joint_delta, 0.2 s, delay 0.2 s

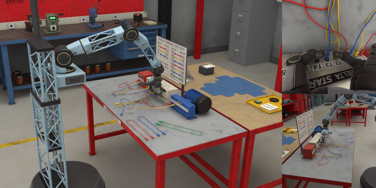R joints 15 68 20 80 4 32 -106, 847 61 56, 7 35 -94, -9 94 34, 21, tips 0 -23 158, 30 124 157, 0 21 160, -30 122 160. Torso joints 672. Camera -655 -2411 1222, 45 81 -38, 87 -49 0

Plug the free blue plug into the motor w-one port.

R495405454669561367633499t500500500i500500500m500500500r500504496
